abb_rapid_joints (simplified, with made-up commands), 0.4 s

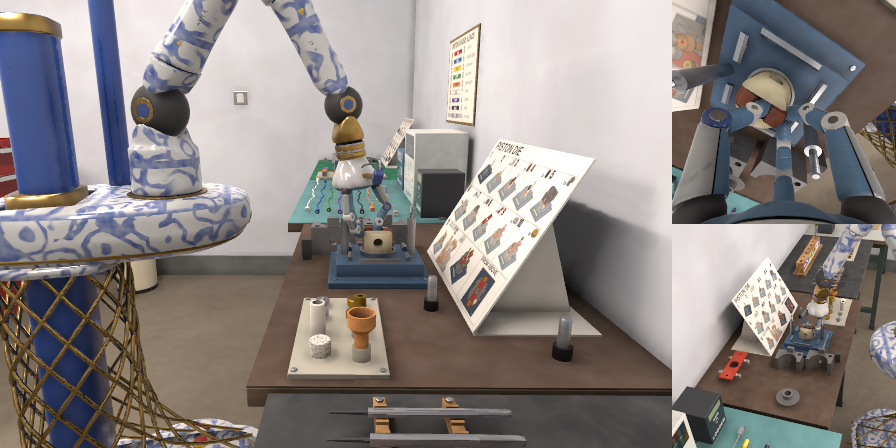R joints 32 29 15 125 -23 19 -163, 447 -133 91, 15 -5 -99, -95 27 -16, 17, tips 0 -26 146, 10 6 145, -11 6 146. Torso joints 572. Base. Camera 179 -1050 337, 22 95 -24, 97 -23 -1
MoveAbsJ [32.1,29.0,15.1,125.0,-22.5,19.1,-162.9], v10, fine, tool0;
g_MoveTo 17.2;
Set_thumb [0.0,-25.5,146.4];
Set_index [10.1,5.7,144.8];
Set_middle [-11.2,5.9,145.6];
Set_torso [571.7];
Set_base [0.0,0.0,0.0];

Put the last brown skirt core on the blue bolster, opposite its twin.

MoveAbsJ [31.9,29.7,14.9,125.1,-23.5,18.2,-162.0], v20, fine, tool0;
g_MoveTo 2.1;
Set_thumb [0.0,-17.5,143.4];
Set_index [8.6,1.1,143.0];
Set_middle [-8.5,0.1,143.0];
Set_base [-0.2,-0.1,0.0];
